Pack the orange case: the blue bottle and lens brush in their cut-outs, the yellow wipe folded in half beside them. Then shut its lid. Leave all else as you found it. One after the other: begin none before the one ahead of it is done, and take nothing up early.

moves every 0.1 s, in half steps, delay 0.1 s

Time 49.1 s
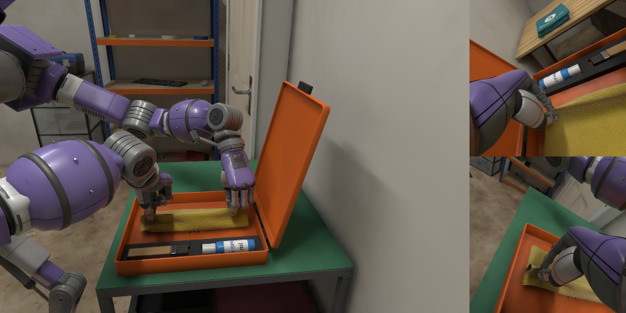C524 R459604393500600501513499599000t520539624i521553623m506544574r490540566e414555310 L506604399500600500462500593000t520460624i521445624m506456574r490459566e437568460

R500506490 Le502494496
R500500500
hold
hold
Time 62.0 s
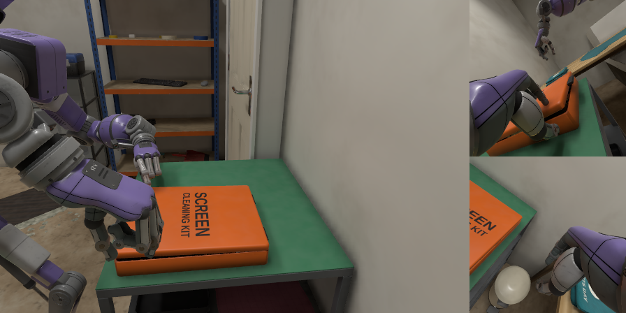C524 R470572328500600500599500512021t515522625i515571626m506544575r490540566e385535283 L448603421523581446469559575024t515478624i514423625m506456574r490459566e371591503

Li501508500
Li501509500
Li501509500
L502508498t500505500i501505500
L500488502t500510500i501498500
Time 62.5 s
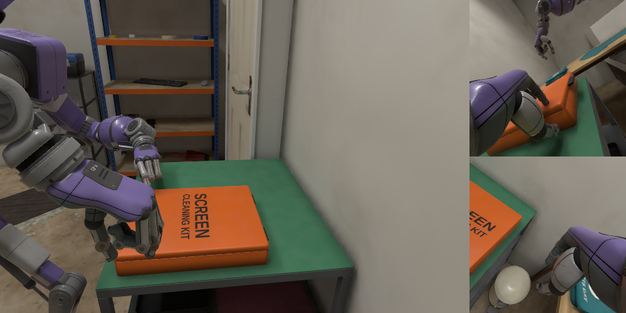C524 R470572328500600500599500512021t515522625i515571626m506544575r490540566e385535283 L448604421522581446469559575023t515479624i515424626m506456574r490459566e371592502

L500464508t500515500i501490500
L495444518t500513500i500487500
L489436532
L478436551i499495499
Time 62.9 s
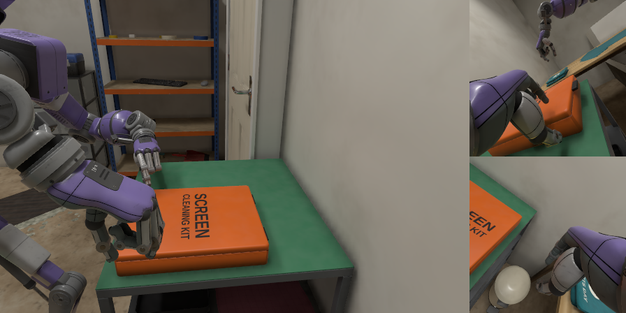C524 R471572328500600500599500512021t515522625i515571626m506544575r490540566e385535283 L448596423522582447469557576044t515494624i515414626m506456574r490459566e372587507

L469436571
L465440579
L467448575
L471458563
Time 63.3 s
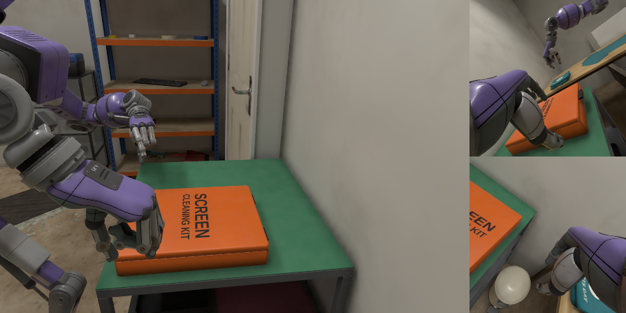C524 R470572328500600500599500512021t515522625i515571626m506544575r490540566e385535283 L441583438522582447469557576048t515496624i515411625m506456574r490459566e362580513

L480470545
L491484524
L498494510
hold
